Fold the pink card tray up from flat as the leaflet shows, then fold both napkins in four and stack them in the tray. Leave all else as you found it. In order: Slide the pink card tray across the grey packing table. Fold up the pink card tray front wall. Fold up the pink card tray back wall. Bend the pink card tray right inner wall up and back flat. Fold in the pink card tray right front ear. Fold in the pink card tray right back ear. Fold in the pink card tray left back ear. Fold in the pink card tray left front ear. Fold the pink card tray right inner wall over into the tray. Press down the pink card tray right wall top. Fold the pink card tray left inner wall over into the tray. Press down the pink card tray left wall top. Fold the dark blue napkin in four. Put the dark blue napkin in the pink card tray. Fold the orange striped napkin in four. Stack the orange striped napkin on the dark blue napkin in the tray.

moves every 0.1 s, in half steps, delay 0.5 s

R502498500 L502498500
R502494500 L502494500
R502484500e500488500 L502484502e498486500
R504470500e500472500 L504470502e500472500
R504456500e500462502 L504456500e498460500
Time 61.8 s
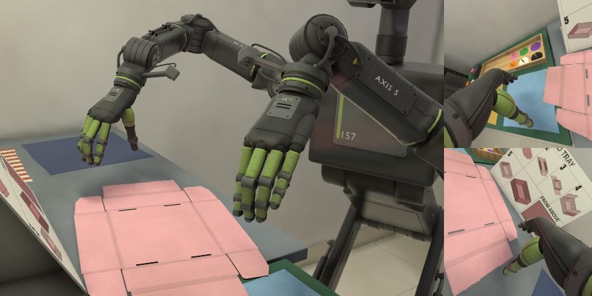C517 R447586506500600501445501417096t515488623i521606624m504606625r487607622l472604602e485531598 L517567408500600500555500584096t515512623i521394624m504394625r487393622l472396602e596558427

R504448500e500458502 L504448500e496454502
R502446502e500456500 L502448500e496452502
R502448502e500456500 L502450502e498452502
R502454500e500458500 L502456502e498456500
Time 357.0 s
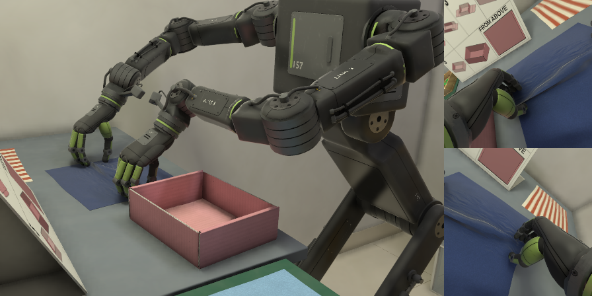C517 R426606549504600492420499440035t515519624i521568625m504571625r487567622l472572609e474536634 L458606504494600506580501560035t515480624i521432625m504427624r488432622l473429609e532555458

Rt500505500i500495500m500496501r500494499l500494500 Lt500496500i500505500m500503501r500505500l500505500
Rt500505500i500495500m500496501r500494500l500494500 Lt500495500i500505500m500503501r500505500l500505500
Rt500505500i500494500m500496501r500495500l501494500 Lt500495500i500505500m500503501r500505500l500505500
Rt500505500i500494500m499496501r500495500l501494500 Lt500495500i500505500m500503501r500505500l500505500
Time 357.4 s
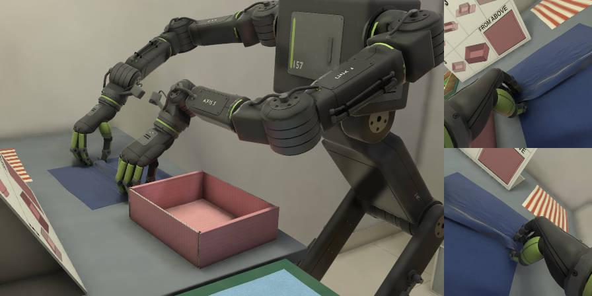C517 R426606549505600492420499440024t515524624i521561625m504565625r487560622l472566609e474536634 L458606504494600506580501560027t516476624i521437625m504431624r488438622l473435609e532555458

Rt500506500i500494499m499496501l500494500 Lt500495500i500505500m500503501r500505500l500505500
Rt499506500i500495499m500496501l500495500 Lt500495500i500506499m500503501r500506500l500505500
Rt500507500i500496499m500496501 Lt500495500i500506499m500503501l500505500
Rt500508499m500495500 Lt500494500m500503501
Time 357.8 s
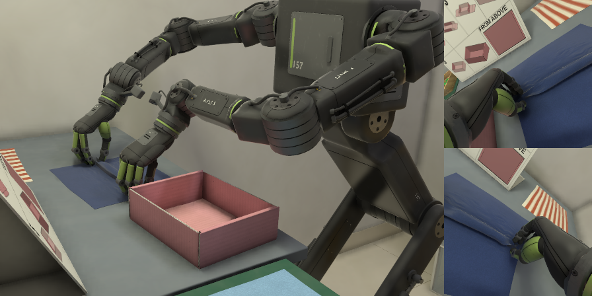C517 R426606549505600492420499440013t515530624i521555626m505560625r487552622l472558610e474536634 L458606504494600507580501560017t515472624i521443625m504436624r487444622l472442609e532555458

Rt500503499m500495500 L504508498t500494500m500503501
Rt501510497i500496498m500498499 L504508498t500498499m500504500
Rt502522493i499490496m501497498 Li500503499m500504500
Rt503532487i498486493m501495496 Lm500504500
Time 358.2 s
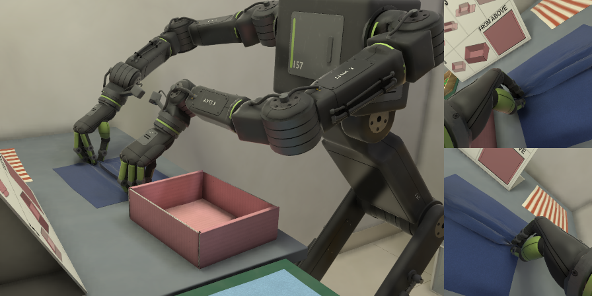C517 R426606549505600492420499440003t515534625i521550625m504553625r487547622l472550610e474536634 L458606504494600507580501560007t515467624i521449626m504441624r487451622l472448609e532555458

Rt504534485i498484493m501493496 Lm499503501
Li500501500m499503501
Lm500503501
Rt504533485 Lt500491498i499504499m500499500
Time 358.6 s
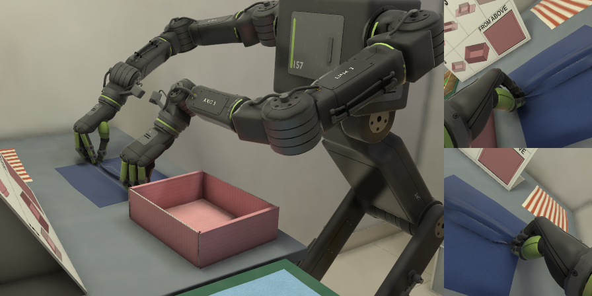C517 R426606549505600492420499440000t515534625i521549625m504549625r487547622l472549610e474536634 L458605504494600507580500560002t515465625i521450625m504446625r487453622l472451609e532555458

Lt501480493i499509496m500502498
Lt503470488i498514493m500504497
Lt503469487i498516493m501506497
hold
